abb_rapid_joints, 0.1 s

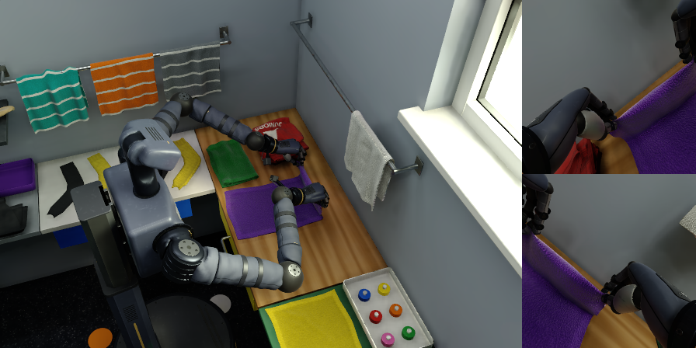R joints 64 23 -77 95 9 -71 74, 655 -26 902, 41 3 -91, 91 5 41, 0, tips 15 40 124, 22 53 126, 2 49 126, -13 47 121, -28 49 109. L joints 89 46 -108 94 22 -31 79, 684 175 905, 40 -12 -91, -87 26 -41, 0, tips 15 -37 125, 21 -52 126, 4 -52 126, -12 -47 121, -28 -49 109. Torso joints 654. Base. Camera -100 -1083 2397, 30 62 -73, 90 -44 -1
T_ROB_R: MoveAbsJ [64.1,22.7,-77.1,95.2,9.0,-71.1,74.2], vmax, fine, tool0;
T_ROB_R: g_MoveTo 0.0;
T_ROB_R: Set_thumb [15.5,40.3,123.8];
T_ROB_R: Set_index [21.8,52.8,126.2];
T_ROB_R: Set_middle [1.7,49.1,125.9];
T_ROB_R: Set_ring [-12.6,46.6,121.4];
T_ROB_R: Set_little [-27.7,48.7,109.3];
T_ROB_L: MoveAbsJ [88.7,45.7,-108.3,94.2,21.7,-31.0,79.1], vmax, fine, tool0;
T_ROB_L: g_MoveTo 0.0;
T_ROB_L: Set_thumb [14.7,-37.4,124.6];
T_ROB_L: Set_index [20.7,-51.9,126.0];
T_ROB_L: Set_middle [4.0,-52.4,125.7];
T_ROB_L: Set_ring [-12.4,-47.3,121.4];
T_ROB_L: Set_little [-27.8,-49.3,109.3];
Set_torso [653.8];
Set_base [0.0,0.0,0.0];

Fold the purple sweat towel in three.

T_ROB_R: MoveAbsJ [63.9,22.7,-77.1,95.7,8.2,-71.7,74.5], vmax, fine, tool0;
T_ROB_R: Set_thumb [21.2,77.8,102.1];
T_ROB_R: Set_index [18.6,29.1,114.4];
T_ROB_R: Set_middle [5.6,36.5,118.7];
T_ROB_R: Set_little [-27.5,49.0,109.3];
T_ROB_L: MoveAbsJ [87.9,46.3,-107.5,95.0,20.2,-31.5,79.8], vmax, fine, tool0;
T_ROB_L: Set_thumb [20.7,-78.4,101.6];
T_ROB_L: Set_index [18.9,-27.9,113.8];
T_ROB_L: Set_middle [4.9,-39.8,118.7];
T_ROB_L: Set_ring [-12.4,-47.7,121.6];
T_ROB_L: Set_little [-27.7,-50.0,109.3];
Set_base [-0.2,0.0,0.0];
